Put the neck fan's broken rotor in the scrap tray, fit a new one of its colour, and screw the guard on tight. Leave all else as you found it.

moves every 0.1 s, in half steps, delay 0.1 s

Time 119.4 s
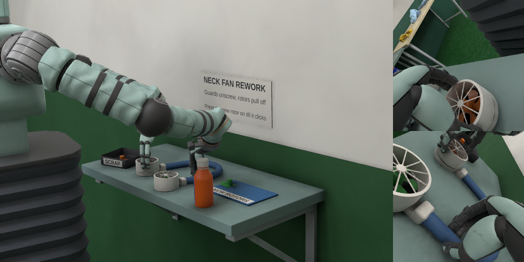C514 R497640679500600500458500591015t513525604i520552605m506552605e472577599 L457635704500600500514500599063t513496604i519420605m504420605e400568759

L499500494502612501500
L498498496502610501500
L498498496502606501500
L498498496500602500500
L497498498500584500500
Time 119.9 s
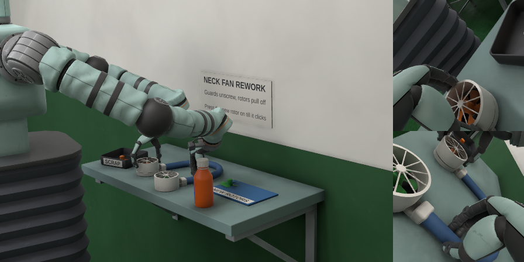C514 R497640678500600500458500591015t513525604i520552605m506552605e472577599 L458635704500600499592500540063t513497604i519420605m504420605e417567737

L496498499503556500500
L497498500503530500500
L497498500500512500500
hold
Lt500478498i499513500m502511499
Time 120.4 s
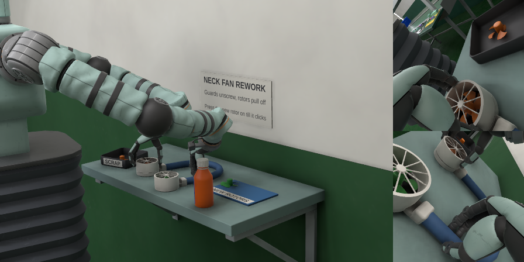C514 R497640678500600500458500591015t513525604i520552605m506552605e472577599 L458635703500600500600500504063t513497604i519420605m504420605e420567729

Lt499480499i499512501m501510500
Lt500491500i500505500m501504500
Lt501500500i499500500m499500500
Lt500501500i499499500m500499500
Lt500501500i499498500m500498500
Lt500501500i500498500m500498500
Lt500503500i500496500m500496500
Lt500511499i500496500m500492500
